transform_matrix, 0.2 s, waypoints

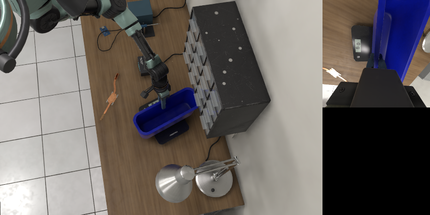R 413 179 932, 18 -9 -98, 88 -43 20, 11. Camera 695 -364 2342, -18 35 -92, 83 55 4
matrix: 0.443 0.879 0.176 0.413 0.896 -0.435 -0.088 0.179 -0.001 0.197 -0.980 0.932; gripper: 0.011

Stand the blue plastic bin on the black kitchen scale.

matrix: 0.443 0.878 0.181 0.413 0.896 -0.432 -0.099 0.179 -0.008 0.206 -0.978 0.928; gripper: 0.000
